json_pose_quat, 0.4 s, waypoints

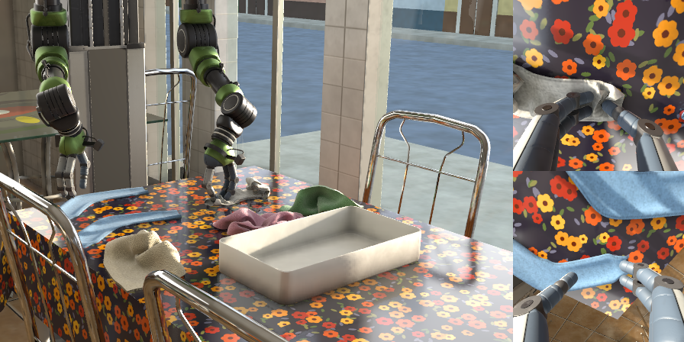R 291 -251 851, 3 0 -100, 67 -75 2, 59, tips 0 -39 145, 12 38 147, -12 38 147. L 403 104 799, 0 1 -100, 17 -98 -1, 12, tips 0 14 145, 12 -15 146, -12 -16 146. Base. Camera 2038 -905 1391, -79 55 -26, 56 83 2
{"right": {"position": [0.291, -0.251, 0.851], "rotation": [0.006, 0.934, 0.356, 0.011], "gripper": 0.059, "thumb": [0.000, -0.039, 0.145], "index": [0.012, 0.038, 0.147], "middle": [-0.012, 0.038, 0.147]}, "left": {"position": [0.403, 0.104, 0.799], "rotation": [0.004, -0.996, -0.088, -0.001], "gripper": 0.012, "thumb": [0.000, 0.014, 0.145], "index": [0.012, -0.015, 0.146], "middle": [-0.012, -0.016, 0.146]}, "base": [0.000, 0.000, 0.000]}

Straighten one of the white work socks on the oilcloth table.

{"left": {"position": [0.402, 0.107, 0.797], "gripper": 0.000, "thumb": [0.000, 0.006, 0.145], "index": [0.012, -0.009, 0.146], "middle": [-0.012, -0.010, 0.146]}}
